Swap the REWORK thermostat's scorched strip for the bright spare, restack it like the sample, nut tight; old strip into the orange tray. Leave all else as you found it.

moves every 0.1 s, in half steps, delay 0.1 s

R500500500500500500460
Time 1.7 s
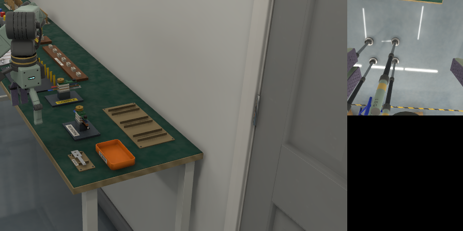C528 R412669552500600500559500419120e391632636

R503502512500502500460
R509506531500504500460
R515512558500508500460
R522516579500512500460
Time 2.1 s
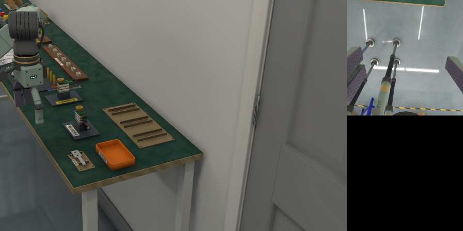C528 R414670558500600500556500417101e389636640

R525520595500514500460e447538559
R526520601500514500460e428518555
R526520601502514500460e421506548
R526520601502514500466e429512540
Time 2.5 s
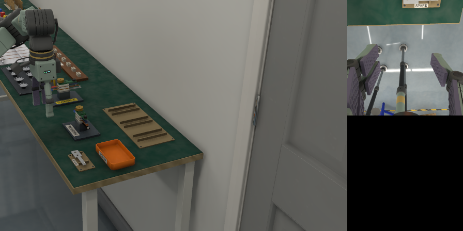C528 R419673576500600499548499412069e380642650

R528520600502514500500e432508534
R528518598500514500500e439510528
R526518601502514500500e437500522
R527520603502514500500e444502516
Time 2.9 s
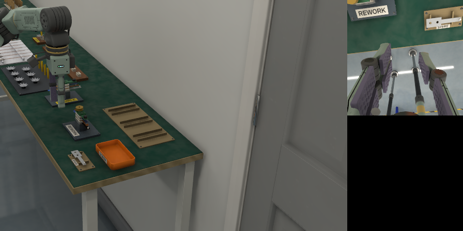C528 R424678597500600499539499408040e365644657

R528520600502514500500e447494512
R527522596502514500500e463504510
R523530583502512500500e476522513
R519544566500510498500e485534514
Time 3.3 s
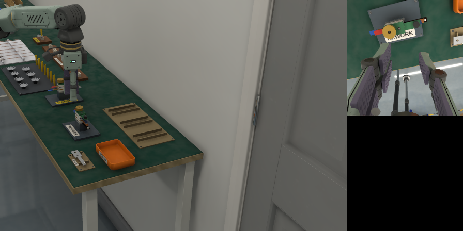C528 R430682618499600500529500404040e355644660

R513548538e487516507
R506540517502502500500e486494501
R501524504e491482496
hold
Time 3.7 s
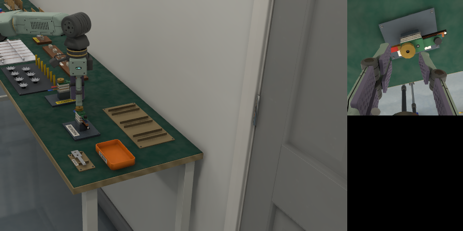C528 R432692625499600500526500403040e351647662

R500502500
hold
R500500498500500500493
R502500498500510500500
R502502498500526500500
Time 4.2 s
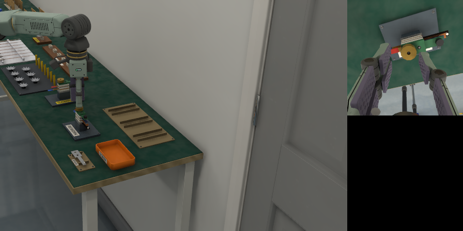C528 R432692625500600500525500403036e351647662

R503504497500538500500
R503506497500542500500
R503506495500542500500
R501510496500538500500
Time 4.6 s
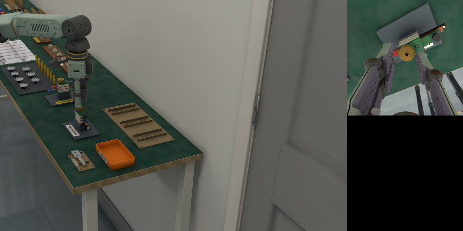C528 R433693625500600500498500400033e353651663

R502516498500526500500
R502520500
R500516500
R500508500
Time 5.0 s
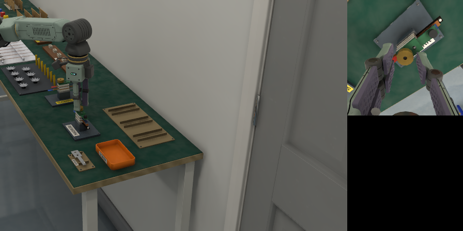C528 R433696624500600500483500401033e354654663

hold
hold
R500500500500500498480
hold
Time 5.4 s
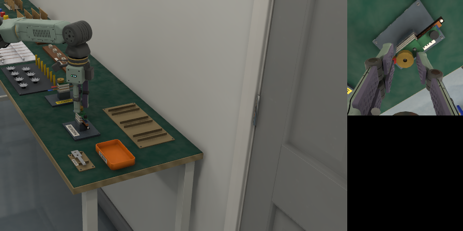C528 R433697624500600500483500401032e354654663

R500500500500500500500
hold
hold
hold
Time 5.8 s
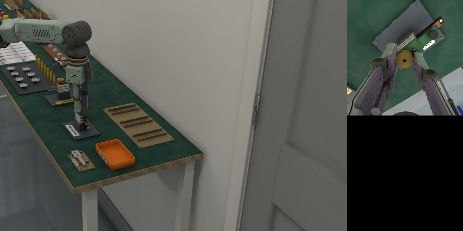C528 R433697624500600500483500401023e354654663

hold
hold
hold
R500500502500492500500
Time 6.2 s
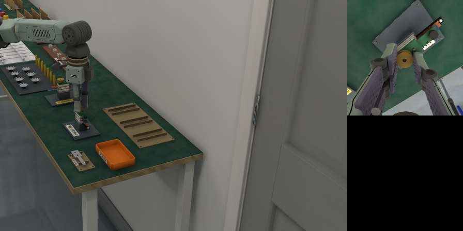C528 R433697624500600500483500401022e354654663

R500500502502482500500
R500500500502464500500
R500500502500446500500
R500500502500420500500
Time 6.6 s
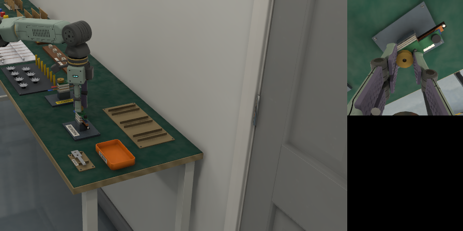C528 R433697624500600500501500400022e353653663

R500500502500398500500e486460491
R500500502500382500500
R500500502500378500500
R500498502500378500500e495484495
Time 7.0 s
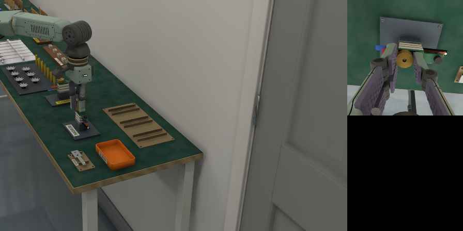C528 R433697624500600500576500435022e351643661

R500498502500376500500e498494498
R500498502500376500500e500504502
R500498500500376500500e498496498
R500498500500378500500e500502500
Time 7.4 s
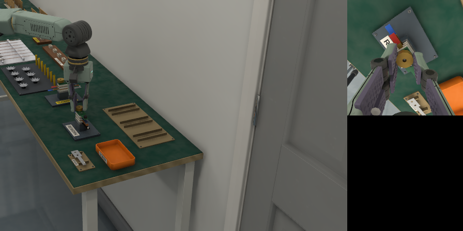C528 R433697624500600500598500519022e351643660

R500498500500380500500e498494498
R500498500500378500500e500504502
R500498500500380500500e498498500
R500498500500378500500e498502502
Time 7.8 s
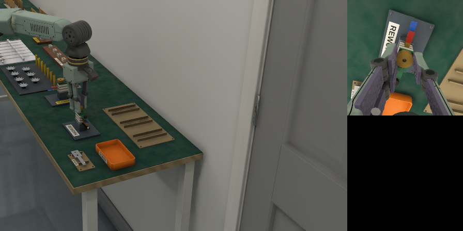C528 R433697624500600500547500588022e351643660

R500498500500380500500e500494498
R500498500500380500500e498500500
R500498500500380498500e498498498
R500498500500380498500e498504502
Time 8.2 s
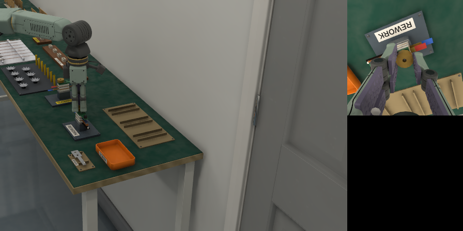C528 R433697624500600500472500596022e350643660

R500498500500380500500e498494498
R500498500500380500500e500500500
R500498500500378500500e498496498
R500498500500376500500e500504502
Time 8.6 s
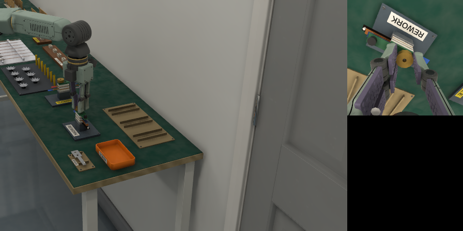C528 R433697624500600500408500540022e350643660

R500498500500380500500e498496498
R500498500500380500500e500500500
R500498500500380500500e497488497
R500498500500410500500
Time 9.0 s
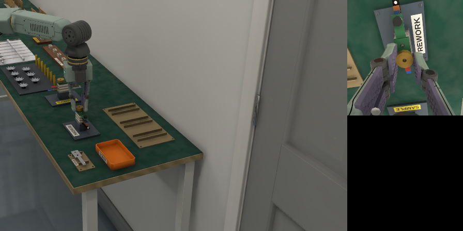C528 R433697624500600500416500446022e350642660

R500498500500454500500
hold
hold
R500498500500510500510
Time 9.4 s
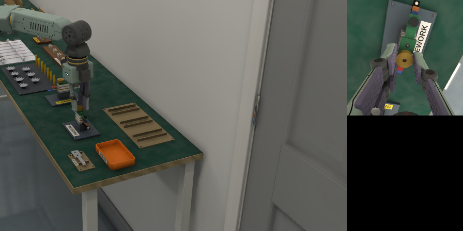C528 R433697624500600500429500430022e350640659

R500498502500550500500
R500500500500594500500
R500502500500618500500e512548516
R500502500502620500500
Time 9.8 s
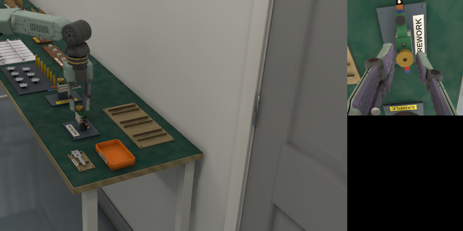C528 R433697624500600500402500480032e351646662

R500500500502620500500
R500500500500622500500
R500500500500620500500e502510502
R500500502500622500500
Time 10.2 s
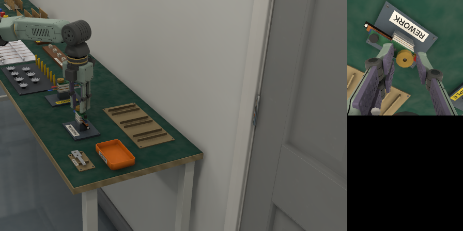C528 R433697624500600500422501562032e353652663

R500500500502622500500e500492498
R500500500500620500500
R500500500500620500500e500492498
R502500500500620500500e500496498
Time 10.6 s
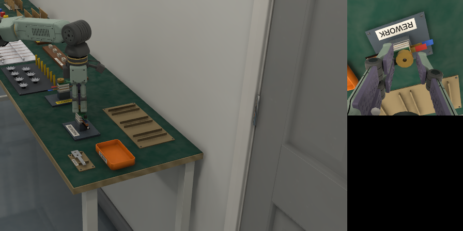C528 R433697624500600500498500600032e353652663

R500500500502624500500e500496498
R500500500502622500500e500500500
R500500500500620500500e502504502
R500500500500622500500e500494498
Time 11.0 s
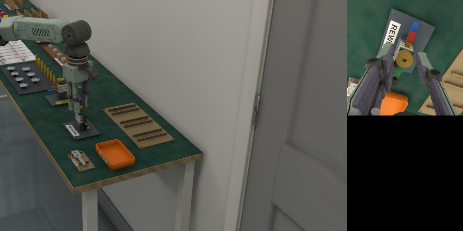C528 R433697624501600500569499573032e353652663

R500500500500624500500
R500500500500620500500e500496498
R502500500500622500500
R500500500502620500500e500498500
